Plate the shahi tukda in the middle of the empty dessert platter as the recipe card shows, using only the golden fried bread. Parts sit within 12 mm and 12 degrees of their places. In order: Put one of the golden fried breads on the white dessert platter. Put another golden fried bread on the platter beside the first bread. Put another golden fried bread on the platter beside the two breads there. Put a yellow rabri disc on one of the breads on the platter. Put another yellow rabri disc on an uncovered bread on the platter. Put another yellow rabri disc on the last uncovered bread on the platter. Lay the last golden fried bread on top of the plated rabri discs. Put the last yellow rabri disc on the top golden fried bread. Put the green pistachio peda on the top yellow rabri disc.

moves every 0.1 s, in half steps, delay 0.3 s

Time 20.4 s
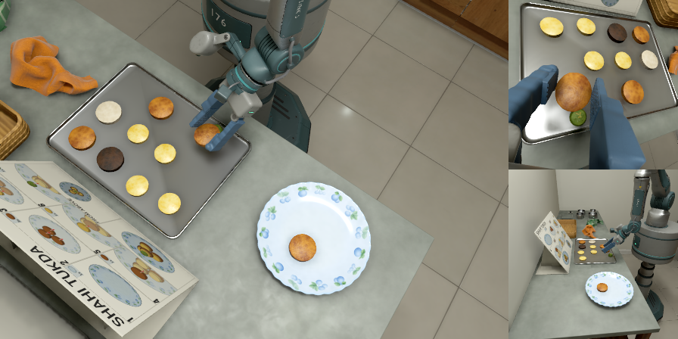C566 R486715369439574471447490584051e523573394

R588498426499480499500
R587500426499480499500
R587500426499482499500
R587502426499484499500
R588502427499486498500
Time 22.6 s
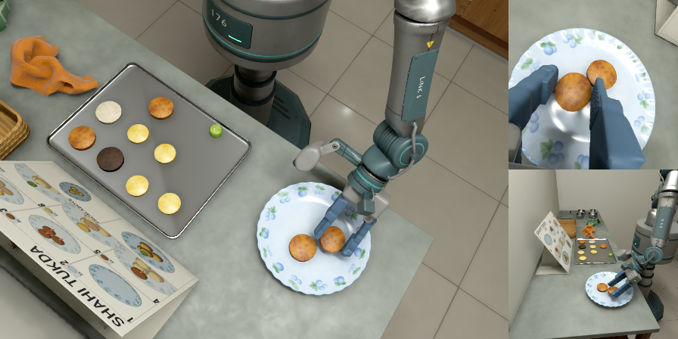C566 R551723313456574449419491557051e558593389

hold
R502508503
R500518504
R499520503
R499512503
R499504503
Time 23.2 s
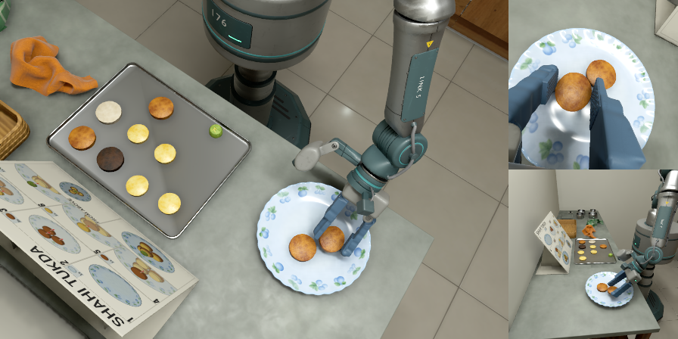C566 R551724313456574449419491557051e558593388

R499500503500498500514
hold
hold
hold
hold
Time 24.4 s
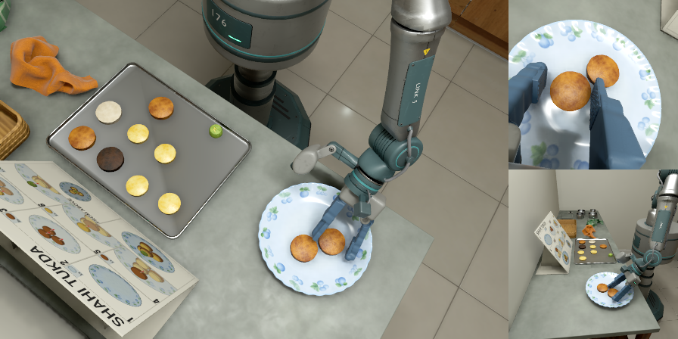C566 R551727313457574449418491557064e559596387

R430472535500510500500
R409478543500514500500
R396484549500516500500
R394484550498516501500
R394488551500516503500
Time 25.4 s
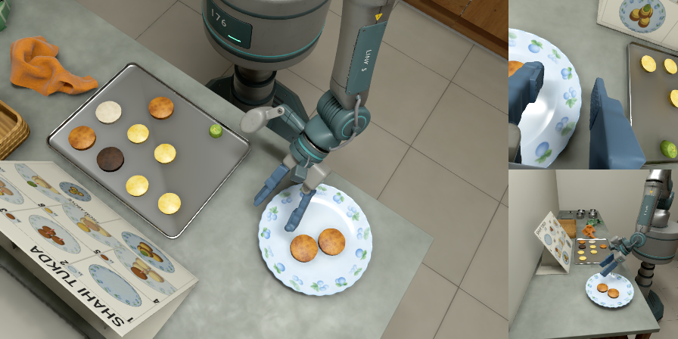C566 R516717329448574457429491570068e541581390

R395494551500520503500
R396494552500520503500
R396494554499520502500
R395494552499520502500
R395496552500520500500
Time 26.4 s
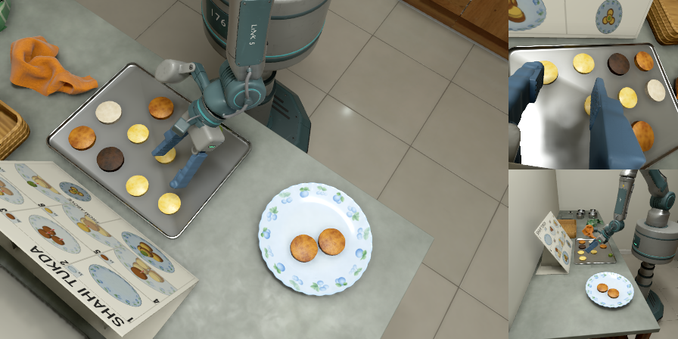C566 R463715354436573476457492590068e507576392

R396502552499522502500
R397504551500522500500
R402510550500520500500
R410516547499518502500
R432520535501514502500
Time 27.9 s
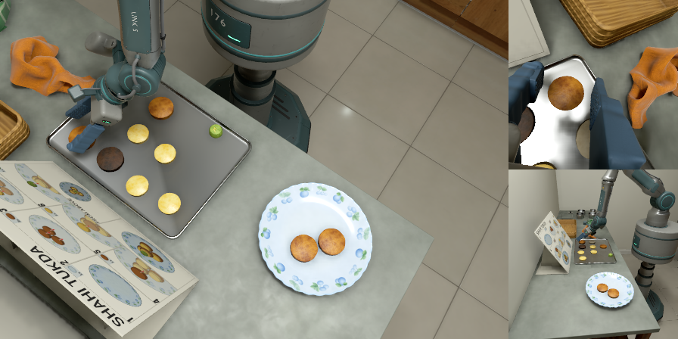C566 R415721376431572498488491599068e473583399

R502516500
R502508498
hold
hold
R500498502500500500482
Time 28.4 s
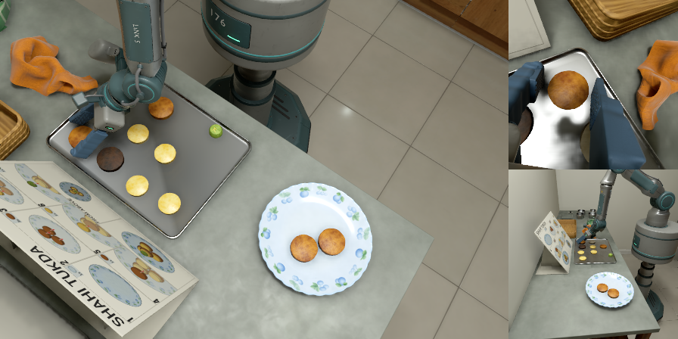C566 R416727376431572498488491599068e472588396

hold
hold
hold
R502496502
R502490500
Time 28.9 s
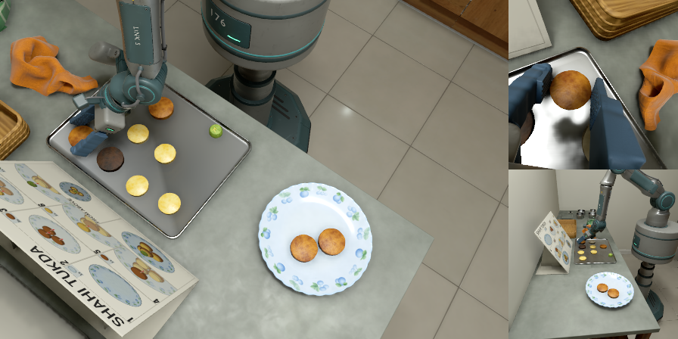C566 R416727375431572498488491599056e472589396

R502480500
R502466502
R500458502
R500468502
hold
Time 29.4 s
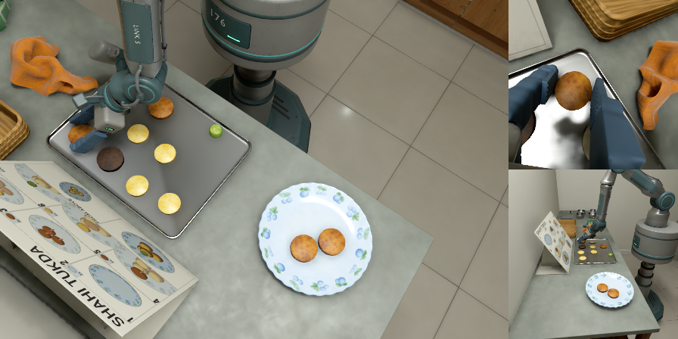C566 R416726375431572498488491599051e473587396

hold
hold
hold
hold
hold
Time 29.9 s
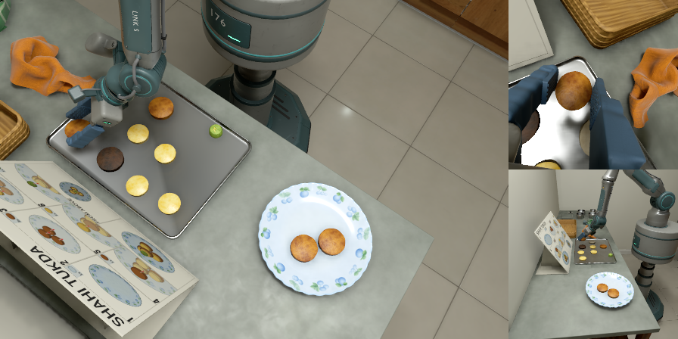C566 R416721375431573498488491599051e474582399

R504498501
hold
R502496502
hold
R502496502
R515492495500498500500
R531484488500492500500
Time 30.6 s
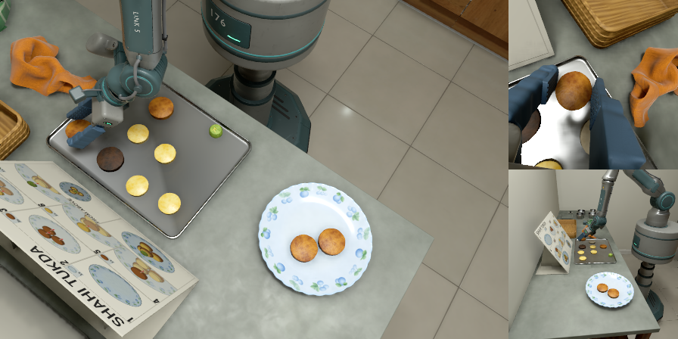C566 R416720375431572498488491599051e474582399

R558478476500486500500
R582480465500478500500
R598484457500474500500
R603488456500470500500
R606492455500468500500
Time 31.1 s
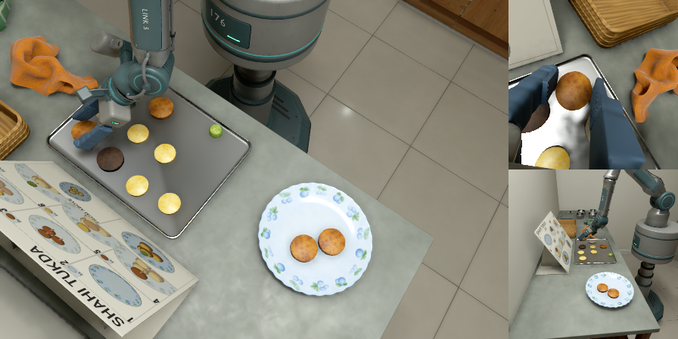C566 R422718373431573494483491598051e479580398

R605492453500468500500
R604494453500466500500
R606496455500466500500
R606496455498464499500
R606496455500464497500
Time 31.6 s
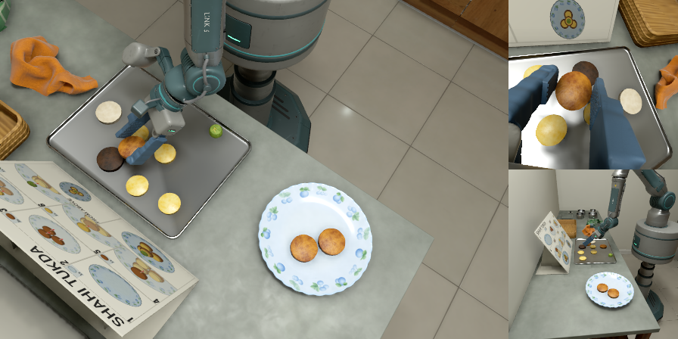C566 R448715361434572477458491590051e496576394

R606498456500464497500
R607498456499464499500
R607500456500464500500
R606500456500464500500
R605500455499466498500
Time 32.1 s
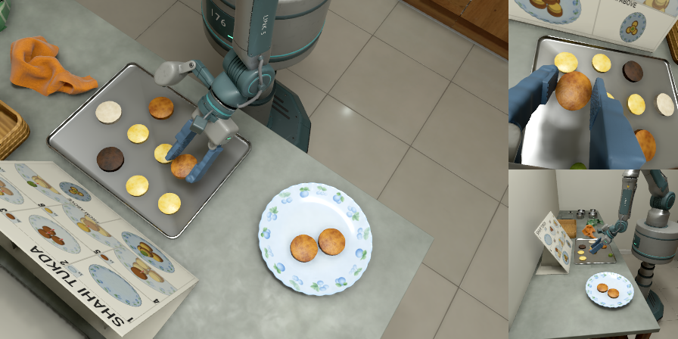C566 R475715349445572459433491574051e512575392

R607500456499466498500
R606502457499468498500
R607504459499468498500
R608506457499468498500
R606508458500470500500
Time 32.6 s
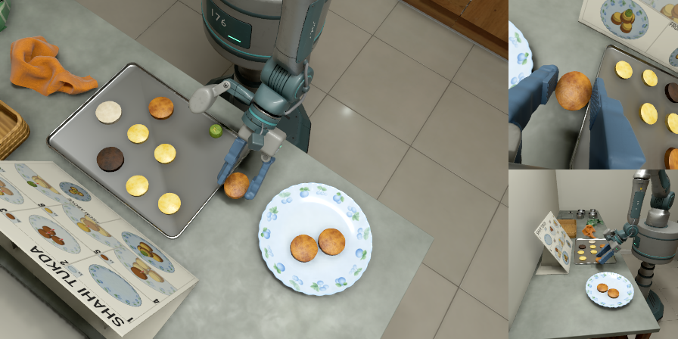C566 R502716338459572444414490550051e527576391

R601514459500474500500
R593520465500476498500
R569524474500482498500
R542524484500488498500
R519514494
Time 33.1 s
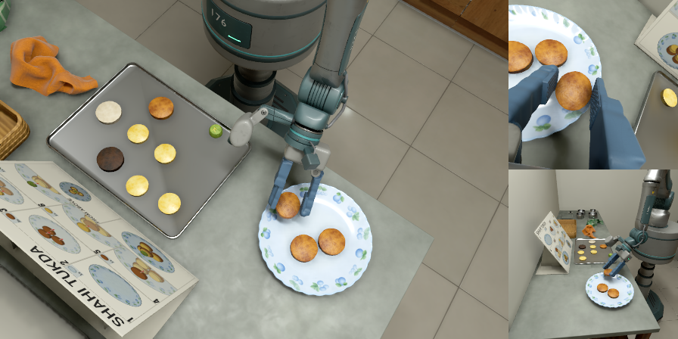C566 R530718327475572436404490526051e540580390

hold
hold
hold
hold
hold
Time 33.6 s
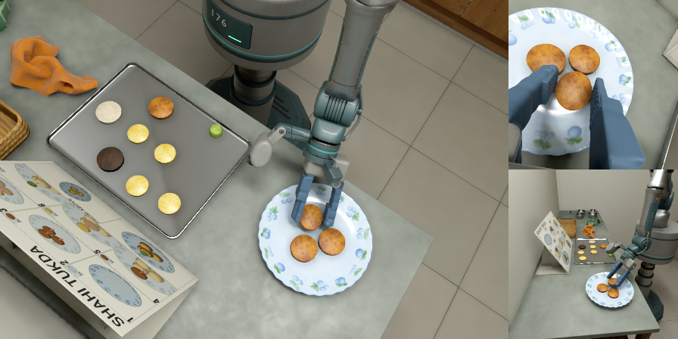C566 R540723322482573434402491517051e545585388

R498496502
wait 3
R498508504
R498518504
R498520502
R500514502
hold
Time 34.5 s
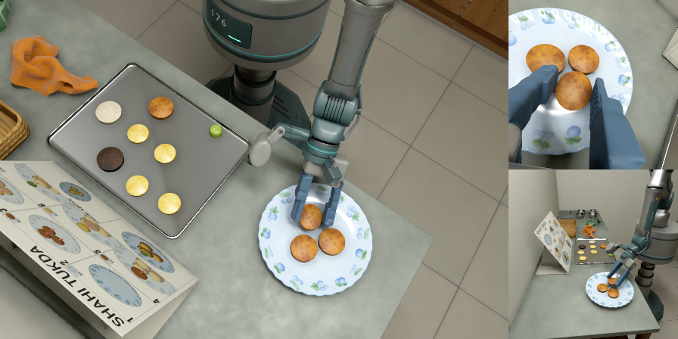C566 R540724322482573434402491517051e544585388

R500500504500500500514
hold
R500500502
hold
hold
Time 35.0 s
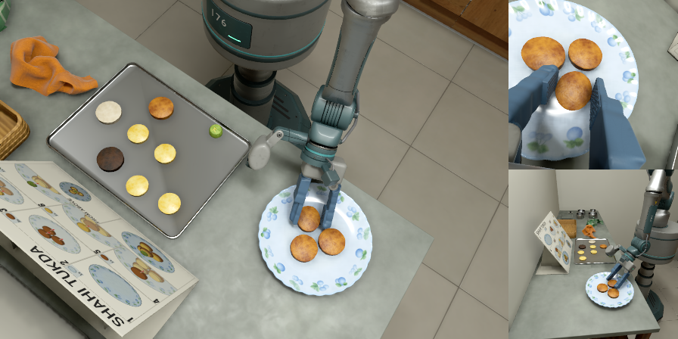C566 R540727322482573434402491517051e545588386

hold
hold
R496484502
R492468503
R476456506498504502500
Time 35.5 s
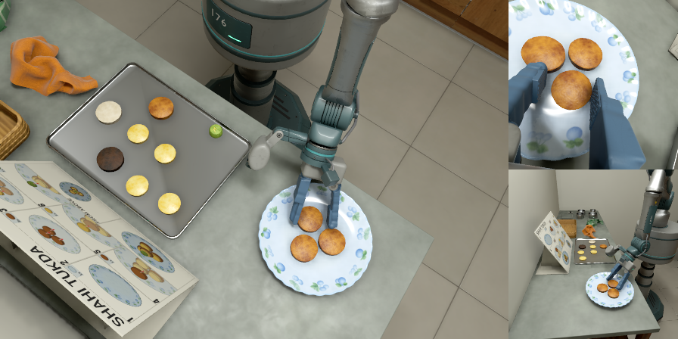C566 R540727322482573434402491517064e545588386

R457458510498508502493
R427464513498514500500
R403474515500520500500
R391480517500522500500
R389484518500522500500
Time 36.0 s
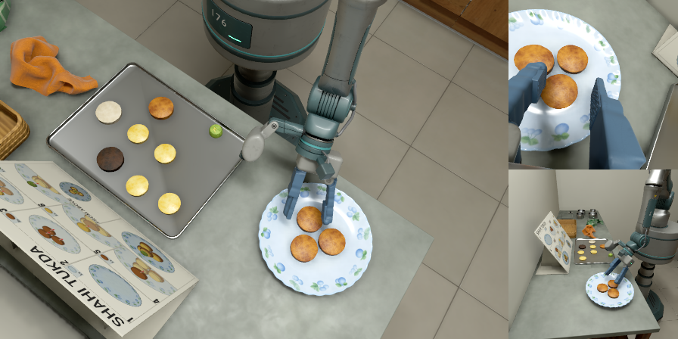C566 R534720323479572434403491521065e542582389

R389486518498522500500
R387488519499524502500
R387492520499524502500
R388494520499524503500
R388498521498522501500
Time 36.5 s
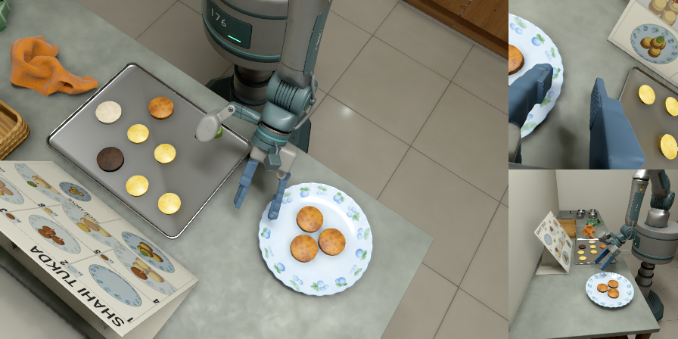C566 R506716327468572439408492538058e526578390

R391500520498522501500
R394508520500522500500
R406518519501520502500
R431526513501514502500
R458524508498508501500
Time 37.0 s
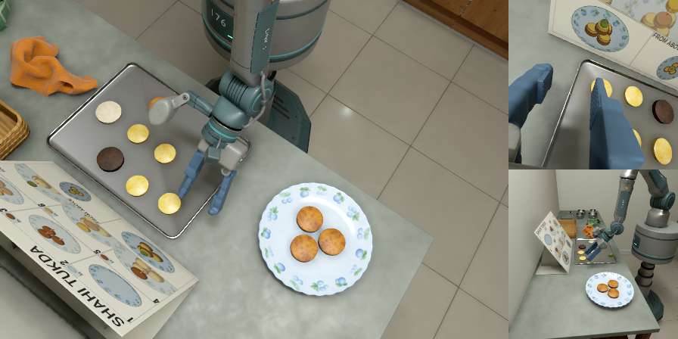C566 R478716331456571446417492556058e510578390

R483514507498504501500
R493504504
hold
hold
R498508501
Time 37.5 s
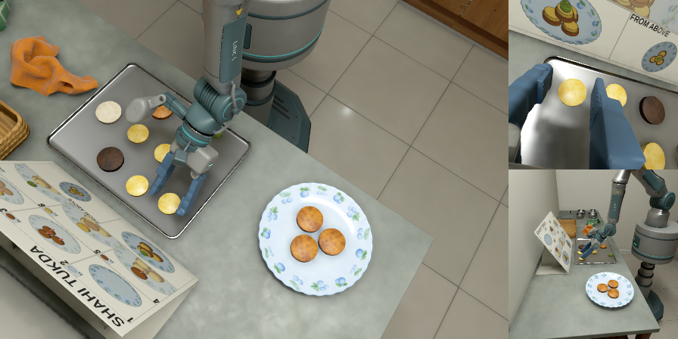C566 R465721333451571450423491563058e501583388

R496520501
R496524501
R498520501
R501512502
R503506501
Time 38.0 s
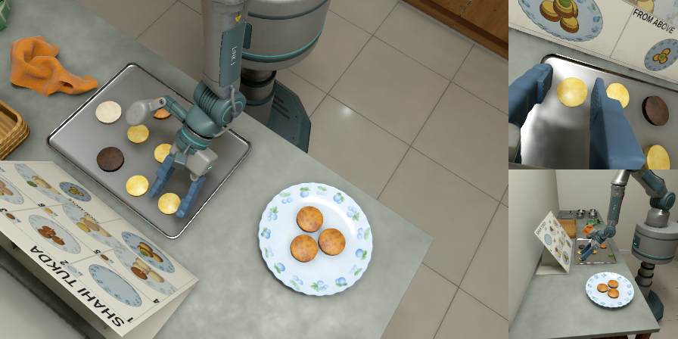C566 R464724333451571450423491563058e500585386

hold
R501498502
R499496503500500500483
hold
hold
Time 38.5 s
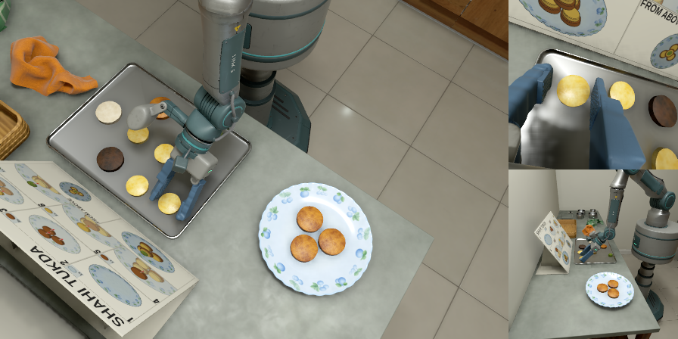C566 R464727333451571450423491563058e500589384

hold
hold
R501490502
R501480502
R499464503
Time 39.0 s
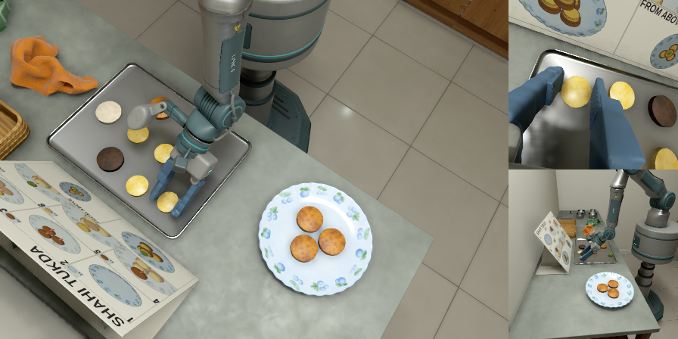C566 R464727333451571450423491563043e500588384

R499458503
R499468503
hold
hold
hold
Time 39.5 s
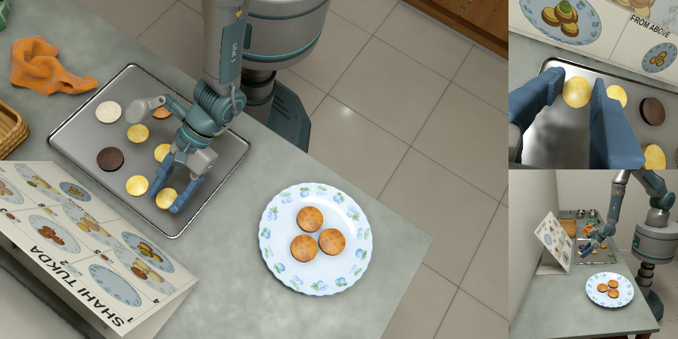C566 R464721333451571450423491563041e501584387

R513488498500498500500
R530478491500494500500
R561470480500488500500
R584472471500484500500
R602476463500480500500
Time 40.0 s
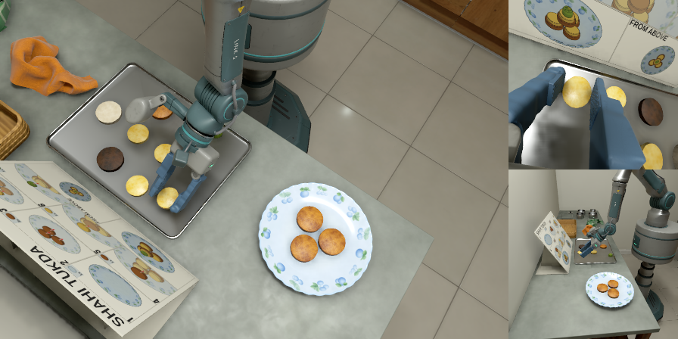C566 R466719332451571450422491562041e502582388

R607482462499478498500
R611488462499478498500
R611490462499478498500
R610492463500478500500
R610496463500478500500
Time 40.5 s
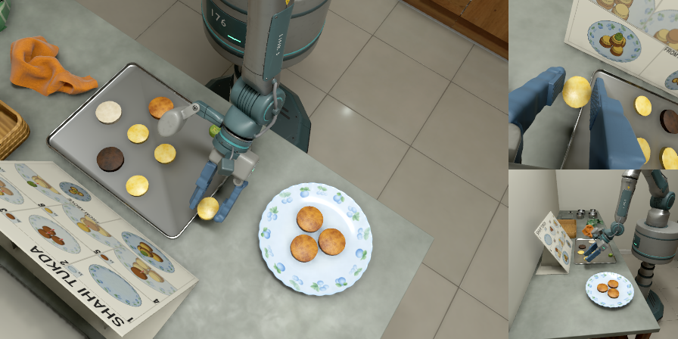C566 R489714324460571443413491549041e515578390

R610500462499480498500
R610504462499480498500
R605510465500480500500
R597518469500482500500
R571526476498488498500
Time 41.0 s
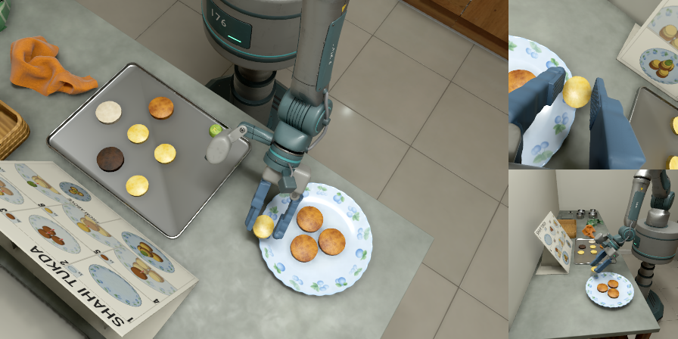C566 R518714313471571436406491533041e530579389

R544526485498492498500
R517516495
hold
hold
hold
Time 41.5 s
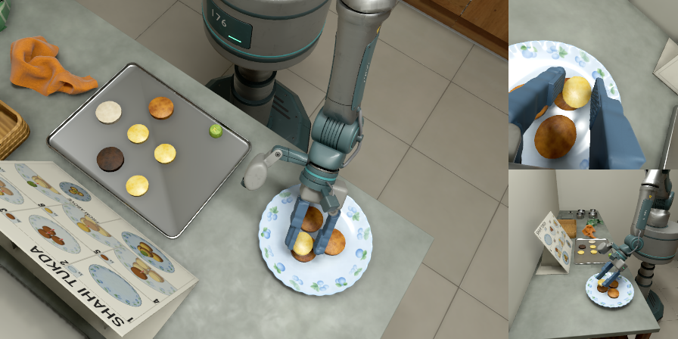C566 R536720306478571433403491522041e540586386

hold
R501510504
R501520504
R501522504
R500512502
hold
